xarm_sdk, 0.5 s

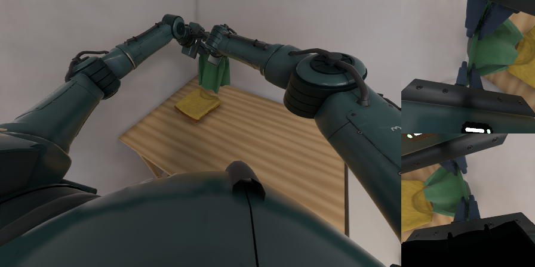R 739 102 1019, 85 10 -51, 52 -26 81, 7. L 769 169 1017, 74 -35 -58, -52 25 -82, 7. Base. Head 14 53. Camera 102 18 1275, 59 15 -79, 25 -97 0
right.set_servo_cartesian([739.2, 101.9, 1019.2, 122.1, -15.9, 86.9])
right.set_gripper_position(51)
left.set_servo_cartesian([769.0, 169.0, 1016.7, -125.1, 0.3, -115.3])
left.set_gripper_position(54)
base.move(0.0, 0.0, 0.0)
head.move(14.2, 52.6)

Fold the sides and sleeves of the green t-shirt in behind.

right.set_servo_cartesian([730.9, 97.5, 1020.5, 123.0, -15.7, 87.0])
right.set_gripper_position(35)
left.set_servo_cartesian([758.4, 166.7, 1018.0, -125.9, -0.4, -114.8])
left.set_gripper_position(38)
base.move(0.1, 0.1, 0.0)
